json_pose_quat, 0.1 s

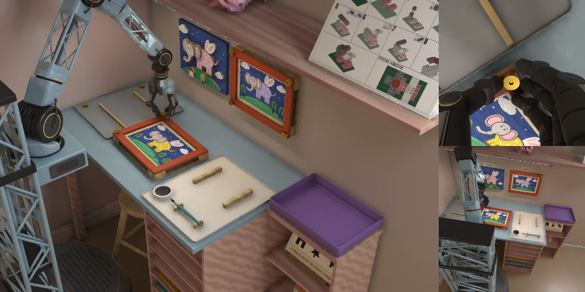R 675 126 68, 0 0 -100, 79 -62 0, 24, tips 0 -25 175, 30 14 178, 0 23 178, -30 10 178. Base. Camera -567 -1776 1482, 52 63 -58, 77 -64 0
{"arm": {"position": [0.675, 0.126, 0.068], "rotation": [0.000, -0.900, -0.437, 0.003], "gripper": 0.024, "thumb": [0.000, -0.025, 0.175], "index": [0.030, 0.014, 0.178], "middle": [0.000, 0.023, 0.178], "ring": [-0.030, 0.010, 0.178]}, "base": [0.000, 0.000, 0.000]}

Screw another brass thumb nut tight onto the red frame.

{"arm": {"position": [0.675, 0.127, 0.067], "rotation": [0.000, -0.936, -0.353, 0.003], "gripper": 0.025, "index": [0.030, 0.009, 0.178], "ring": [-0.030, 0.007, 0.178]}, "base": [0.000, 0.000, -0.001]}
